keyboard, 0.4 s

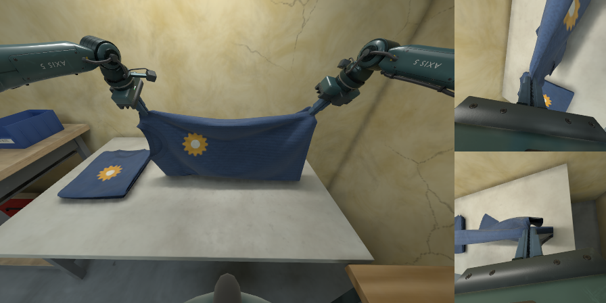R 314 190 537, -25 84 48, 97 22 12, 3. L -304 192 541, 0 87 50, 0 50 -87, 3. Base. Head 0 34. Camera 1326, 0 57 82, 100 0 0

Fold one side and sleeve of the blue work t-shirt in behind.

R> f15 s18 k2 x3 L> f15 s18 k1 x3
